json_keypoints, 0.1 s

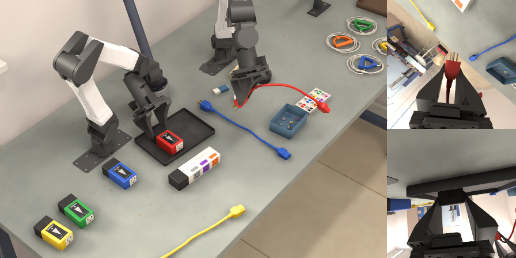R 157 -154 28, 75 -10 -66, 11 99 -2, 50. L 384 -29 199, 54 -31 -78, -19 86 -47, 27. Camera 1185 -1160 1387, -48 55 -68, 76 65 -2
{"right": {"points": [67.8, -142.2, 107.2, 153.5, -188.4, 28.8, 161.4, -119.3, 27.7]}, "left": {"points": [319.3, 8.5, 293.5, 379.3, -8.5, 188.3, 388.5, -48.9, 210.6]}}

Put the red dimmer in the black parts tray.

{"right": {"points": [67.8, -142.7, 104.9, 152.6, -196.6, 26.6, 162.4, -111.8, 25.3]}, "left": {"points": [319.3, 8.4, 293.5, 380.3, -12.8, 190.7, 387.5, -44.6, 208.2]}}
